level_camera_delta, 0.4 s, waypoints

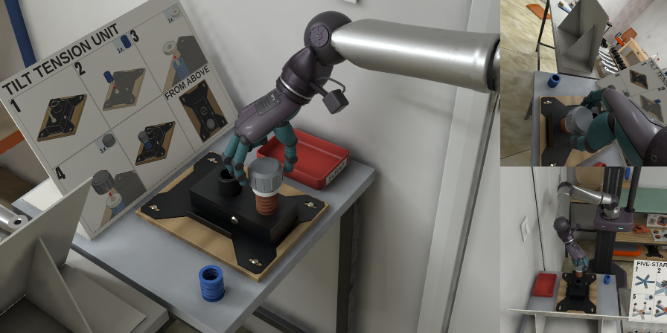R -16 685 813, 1 100 1, -97 1 -25, 60, tips 15 9 124, 23 84 125, 6 84 125, -10 41 59, -22 41 53. Camera 819, -4 64 77, 100 6 0

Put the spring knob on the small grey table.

R500501498500603501501i500500500m500500500r500499506l500499505
